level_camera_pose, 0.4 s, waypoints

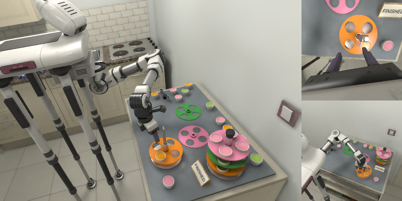R -61 645 623, 16 98 9, 49 0 -87, 63. Base. Camera 808, -7 58 81, 99 11 0
R485661406516598509549500413063 B500500500

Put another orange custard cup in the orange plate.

R477656441506600505562500422063
